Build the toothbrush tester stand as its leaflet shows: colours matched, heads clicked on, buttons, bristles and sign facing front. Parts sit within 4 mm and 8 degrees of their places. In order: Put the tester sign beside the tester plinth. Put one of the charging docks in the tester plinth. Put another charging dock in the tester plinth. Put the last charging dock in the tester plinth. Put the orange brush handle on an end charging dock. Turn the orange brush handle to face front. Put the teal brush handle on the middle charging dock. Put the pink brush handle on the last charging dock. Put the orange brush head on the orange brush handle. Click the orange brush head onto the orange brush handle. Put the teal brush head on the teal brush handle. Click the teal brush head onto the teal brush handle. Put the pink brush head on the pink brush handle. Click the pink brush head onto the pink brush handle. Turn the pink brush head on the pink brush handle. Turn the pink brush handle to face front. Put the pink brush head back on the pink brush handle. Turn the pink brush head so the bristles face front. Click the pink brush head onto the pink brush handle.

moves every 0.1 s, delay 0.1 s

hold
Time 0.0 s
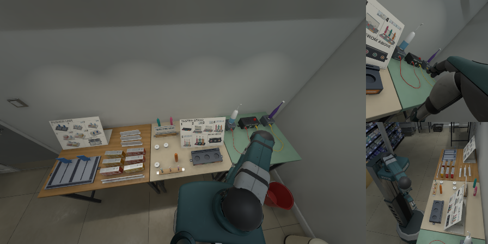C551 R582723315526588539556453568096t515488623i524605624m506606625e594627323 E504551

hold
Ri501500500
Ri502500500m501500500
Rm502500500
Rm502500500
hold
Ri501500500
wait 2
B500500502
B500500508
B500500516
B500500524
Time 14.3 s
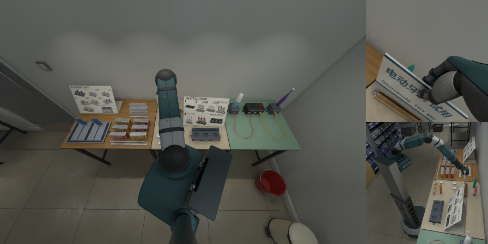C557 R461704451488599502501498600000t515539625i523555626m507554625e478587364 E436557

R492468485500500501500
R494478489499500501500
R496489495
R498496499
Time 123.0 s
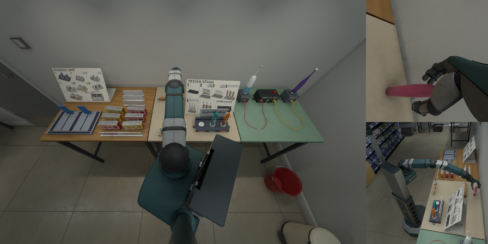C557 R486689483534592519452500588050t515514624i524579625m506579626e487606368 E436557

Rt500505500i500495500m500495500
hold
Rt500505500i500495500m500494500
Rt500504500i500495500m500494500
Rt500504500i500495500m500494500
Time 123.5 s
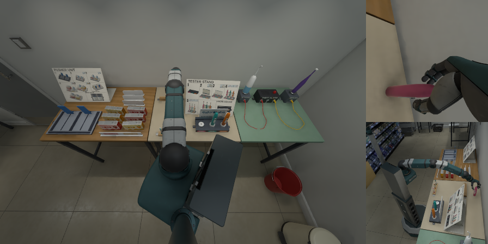C557 R486689483534592519452500588041t515518624i524575625m506574626e487606368 E436557

Rt500504500i500495500m500494500
Rt500504500i500495500m500494500
Rt500504500i500495500m500494500
Rt500505500i500495500m500494500
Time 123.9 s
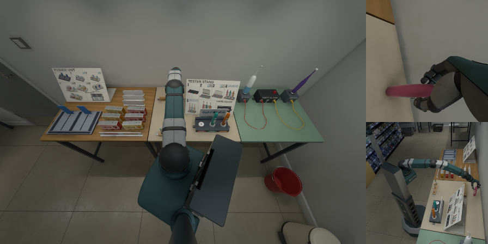C557 R486689483534592519452500588030t515523624i524569625m506567626e487606368 E436557

Rt500505500i500495500m500494500
Rt500505500i500495500m500497500
Rt500500499i500494500m500500499
Rt500504499i499498499m500497498
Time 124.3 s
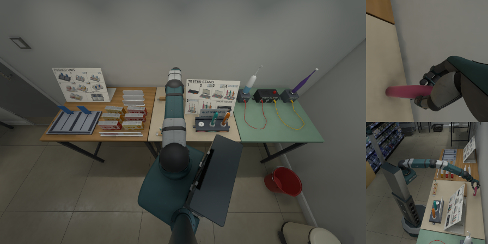C557 R486689483534592519452500588022t515526625i524563626m506562626e487606368 E436557

Rt500510498i499497499m500494498
Rt501513497m500494498
Ri499497499
Ri499496499
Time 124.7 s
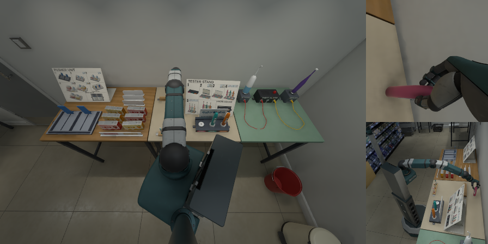C557 R486689483534592519452500588021t515526625i524563626m506562626e487606368 E436557

Rm500494498
hold
hold
R500489497i499494498m500493497
R499479493
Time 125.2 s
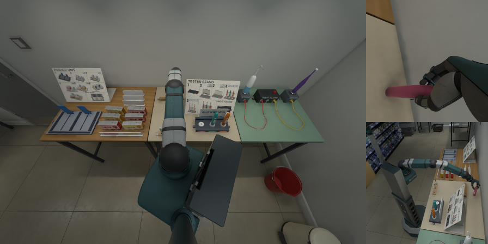C557 R486689483534592519452500588021t516527624i524563626m506562626e487606368 E436557

R498474484500499500500t500512497
R498476474t500514497i499494498m500492497
R497479463
R497482454500499500500
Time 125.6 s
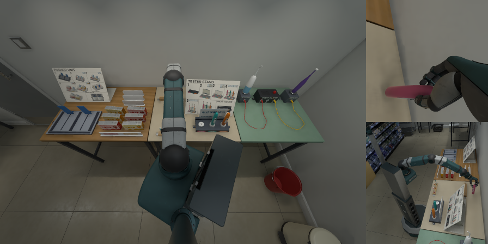C557 R485680476534592519451500587020t516527624i524563625m507562626e487588365 E436557

R497485450m499492497
R496487449499499500500
R497489449
R499490449498499500500
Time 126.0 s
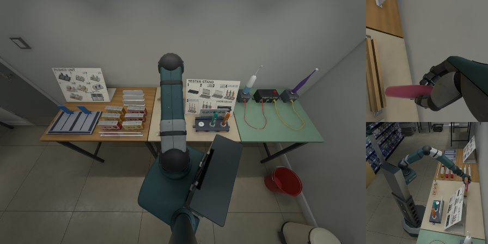C557 R484673455534592521450499586020t515527625i524563625m506562626e486566355 E436557

R502490449
R506490450499500500500
R512491450499502500500
R517491451499503500500
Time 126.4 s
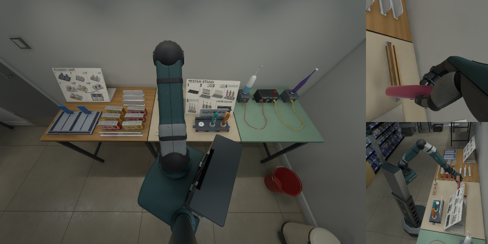C557 R484669433534592521449499586020t515527625i524563625m506562626e487551343 E436557

R522492454499504500500
R527493457499505500500
R533495460499507500500
R537495462499508500500
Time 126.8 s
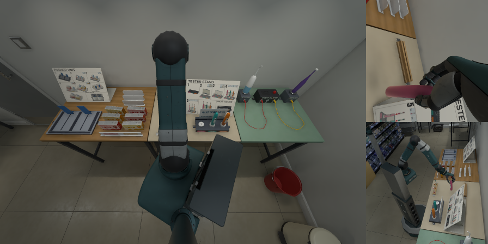C557 R493665412535592518454500589020t515527625i524563625m506562626e490541331 E436557

R540496465499509499500
R542497469499510499500
R545497470499512500500
R546498471500513500500
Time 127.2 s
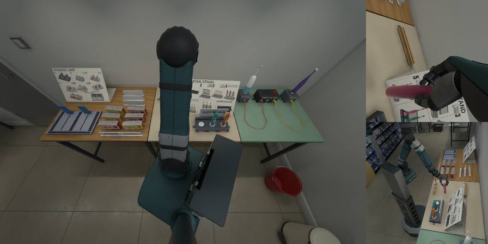C557 R508663396537592513467500594020t515527625i524563625m506562626e496536323 E436557

R545500471500512499500
R543504472499512499500
R537511477499511499500
R529517483499508499500
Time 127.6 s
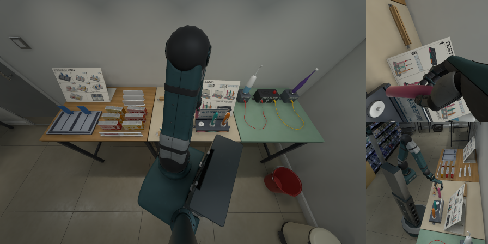C557 R526664384539592506484500599020t515527625i524563625m506562626e502534317 E436557

R519520490500505499500
R509518495
R503511498
hold
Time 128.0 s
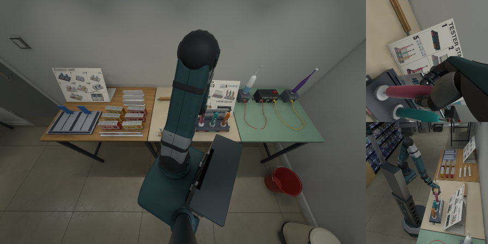C557 R534672378540592503492500600020t515527625i524563625m506562626e507538323 E436557

hold
R501499500
R501500500
R501502501499500500500
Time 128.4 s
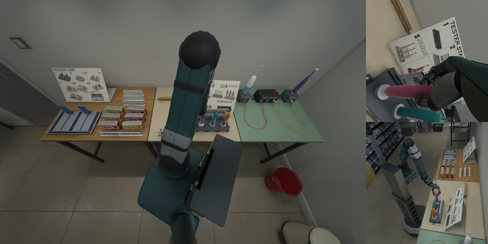C557 R534673378540592503493500600020t515527625i524563625m506562626e508539324 E436557

R501504501498499500500
R500506501
R500507500
R500508500
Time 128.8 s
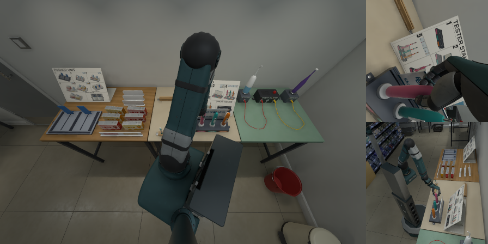C557 R534675379540592501492502600020t515527625i524563625m506562626e509540326 E436557

R500510500
R500507500
hold
hold
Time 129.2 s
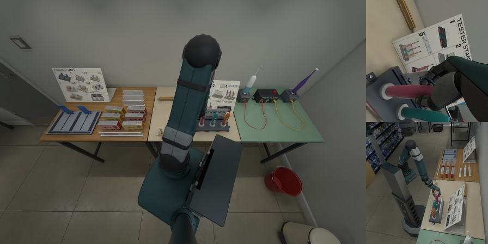C557 R535678379540592501492502600020t515527625i524562625m506562626e510542329 E436557

R500500500500503502500t500513497m500494498
R501500500500506505500t500511497i500496499m500495498
R502499500500510508500t500510498
R502499499501513510500t500509498i500497499m500496499
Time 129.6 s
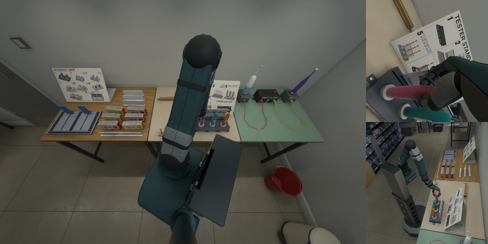C557 R535678379535594499498502600021t515527625i524562625m506562626e510542329 E436557

R502499499502514510500t500508498
R502500499502514510500i499498499
R502500500502514510500t500507498
R502500500502515510500
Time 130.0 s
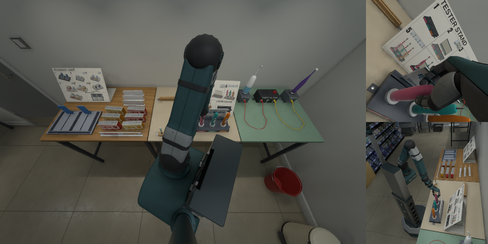C557 R535678378520598496519500598021t514527624i524563625m506563626e511542327 E436557

R502500499503515510500
R502500499503515509500
R502500499504514509500
R502500499504515509500t501506499i500498500
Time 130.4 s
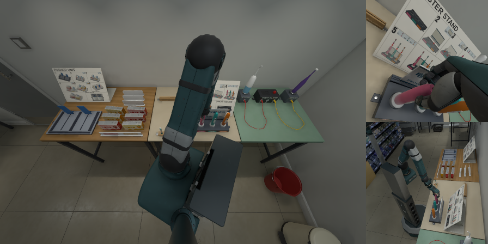C557 R535678378504600498541500591021t514526624i524563625m506562626e512541327 E436557

R502500499504514508500
R501500499504512507500
R501501499504509505500
R501501499503506503500
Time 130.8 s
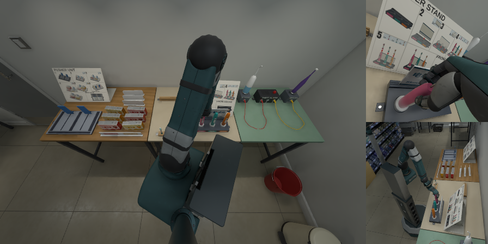C557 R535678378492600505558500582021t515526624i524562625m506562626e513541326 E436557

R500500499501503502500
hold
hold
R500501501t501505499i500499500m500497499
Rt500502500m500499500
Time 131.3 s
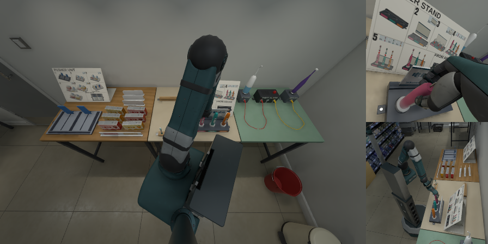C557 R536678378490599507561500579021t515526624i524562625m506562626e513542326 E436557

Rt500499500i500501500m500501500
Rt500497500i500503500m500503500
Rt500495500i500506500m500505500
Rt500488500i500513500m500516499
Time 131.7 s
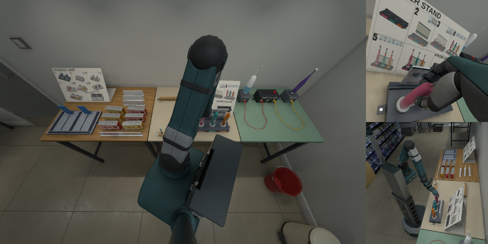C557 R536678378490599507561500579024t515525625i524564626m506564626e514542326 E436557

Rt500493500m500512499
hold
Rt500501500i499502500m500501500
hold
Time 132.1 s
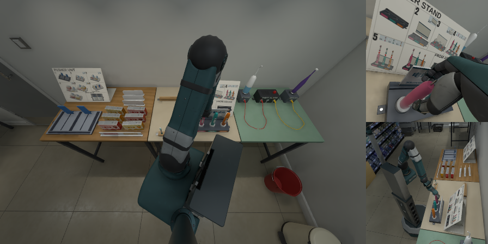C557 R536678378490599507561500579045t515516625i524576626m507577625e514542327 E436557

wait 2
R500488500
R500475500
R500467499
R499465499t500506500i500494500m500495500
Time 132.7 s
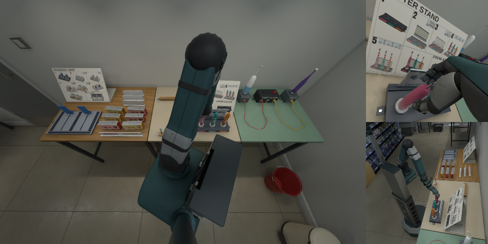C557 R535673378490599507561500579044t515517625i524576626m507577625e511538322 E436557

R499468500498496498500
R499475501497492496500t500506500i500494500m500495500
R499487502496489494500t500503499i500498499m500498499
R499499501495486492500t500506499i500497499m500497499
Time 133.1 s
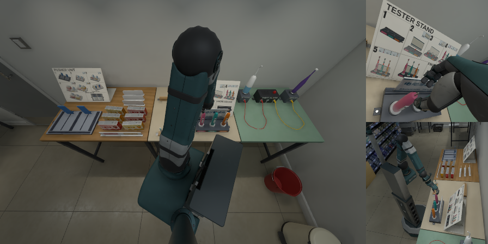C557 R535659378494600505556500583034t515523625i524570626m506572625e504531310 E436557

R499506502495486491500t500501500i501500500m500498500
R498508501496487492500
R498507500498490494500i500501500
R499506500499493496500
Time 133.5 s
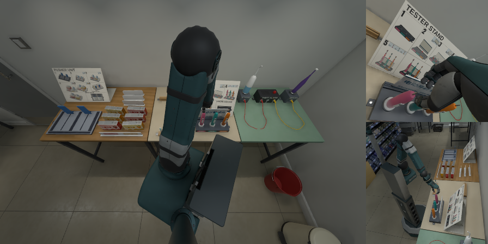C557 R535660378506600497538500593029t515525624i524569625m506569625e504532311 E436557

R499503501499496498500
hold
R500500500
hold
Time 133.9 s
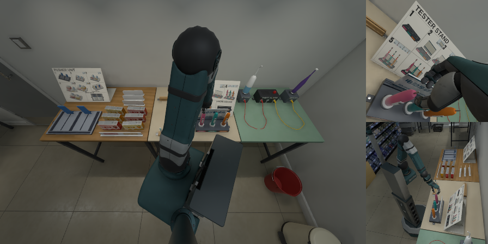C557 R535662378510599496532500595030t515525625i524569625m506569625e505532313 E436557

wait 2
R500499500
R500494500e500494500
R500488500e500487500
R500482500e500482500
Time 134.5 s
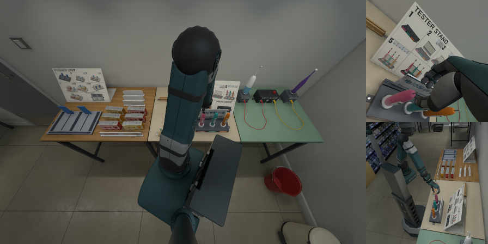C557 R535661378510599496532500595030t515525625i524569625m506569625e505533312 E436557

R500478500e499479498
R500474500e498477496
R500475500e498478497
R500478500e500479499
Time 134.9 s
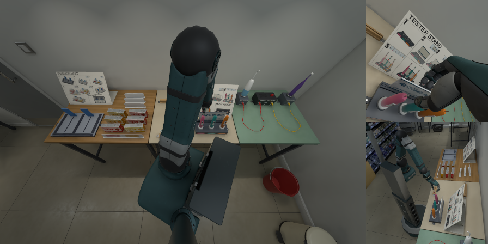C557 R535660378510599497532500595030t515525625i524569625m506569625e504533311 E436557

R500481500500500500500e500480501
R500481500e500480500
R500481499e500481501
R500481499e500480501
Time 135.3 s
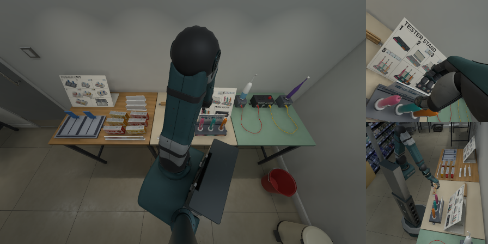C557 R535660378510599497532500595030t515525625i524569625m506569625e504533311 E436557

R500481500e501480501
R500480501e500480500
R500480500e500480500
R500480500e500480500
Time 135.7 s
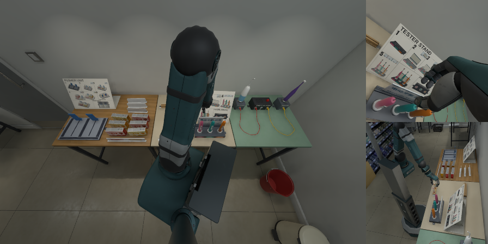C557 R535660378510599497532500595030t515525625i524569625m506569625e504533311 E436557

R500481500e500480501
R500482500e501481501
R500484500e502482504
R500490500e502486505
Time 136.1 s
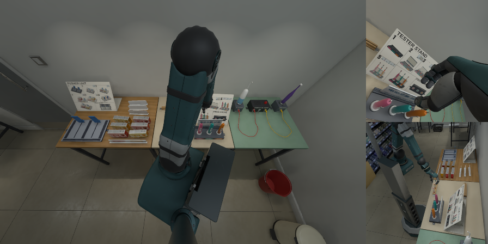C557 R535661378510599497532500595030t515525625i524569625m506569625e504533311 E436557

R500496500
hold
hold
hold
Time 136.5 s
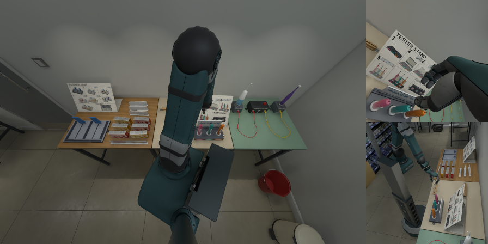C557 R535662378510599496532500595030t515525625i524569625m506569625e505533313 E436557

hold
R489503502500497500500
R476508503500494500500
R464513504500491500500
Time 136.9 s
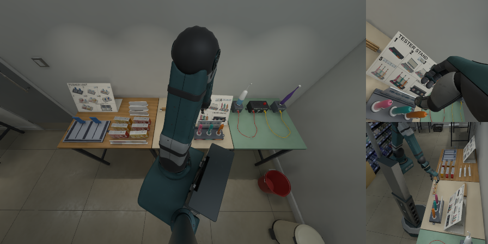C557 R532663379510599497529500596030t515525625i524569625m506569625e504533313 E436557

R455517504500488500500
R452521503500487500500
R451524501500487500500
R452527498500488501500
